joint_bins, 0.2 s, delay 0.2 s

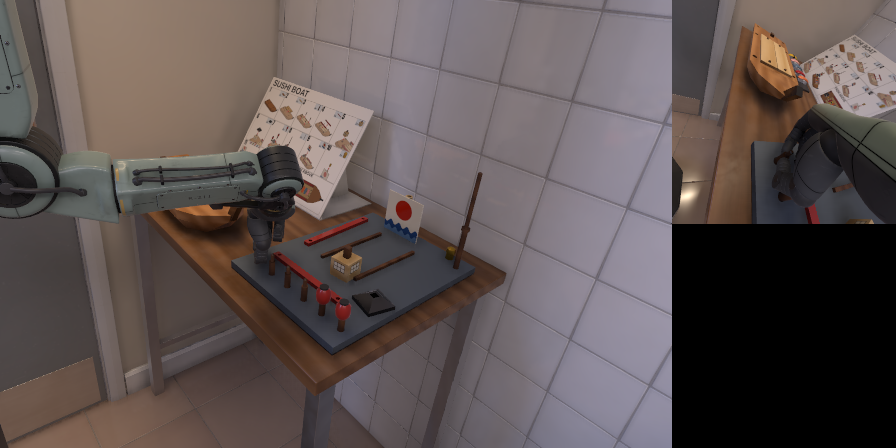R joints -1 -5 98 36 -84 -78, 429 128 873, 0 0 -100, 21 98 0, 0, tips 22 41 128, 25 68 130, 8 52 83, -13 49 74. Torso joints 820. Base. Camera 230 -644 1372, 38 80 -46, 92 -37 10

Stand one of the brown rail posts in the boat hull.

128 128 132 128 125 130 0 128 128 128 128 128 128 128 128 127 128 128 127 128 128 128 128
